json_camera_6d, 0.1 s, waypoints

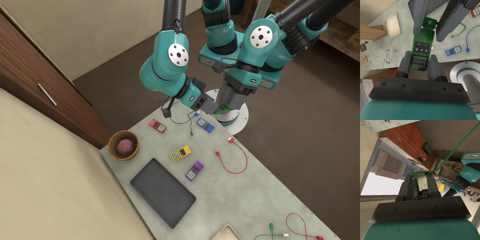R 93 -46 542, 80 42 42, -17 -52 84, 30. L 162 -58 547, -27 84 47, -24 -53 82, 39. Camera 805, -3 -43 -90
{"right": {"position": [0.093, -0.046, 0.542], "rotation": [-0.573, 0.741, 0.351, -0.165, -0.523, 0.836], "gripper": 0.030}, "left": {"position": [0.162, -0.058, 0.547], "rotation": [-0.933, -0.110, -0.342, -0.237, -0.527, 0.816], "gripper": 0.039}}

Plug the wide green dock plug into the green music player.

{"right": {"position": [0.091, -0.046, 0.541], "rotation": [-0.561, 0.760, 0.328, -0.231, -0.524, 0.820], "gripper": 0.030}, "left": {"position": [0.162, -0.058, 0.547], "rotation": [-0.933, -0.110, -0.342, -0.237, -0.528, 0.816], "gripper": 0.029}}
